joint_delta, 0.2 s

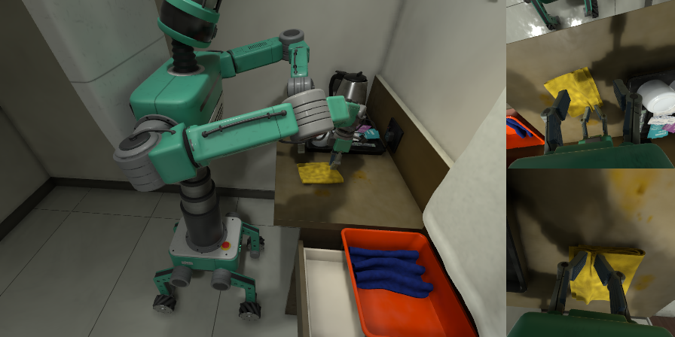R joints 103 -15 54 56 -52 -71 -121, 530 80 793, -9 -4 -100, -1 -100 4, 15. L joints 102 28 80 122 -91 -81 93, 399 102 868, 13 0 -99, 1 100 0, 70. Torso joints 220. Base. Camera 287 -686 1400, -7 76 -64, 100 8 -1

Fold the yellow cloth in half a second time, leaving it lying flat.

R503523508530501532499501 B500500500
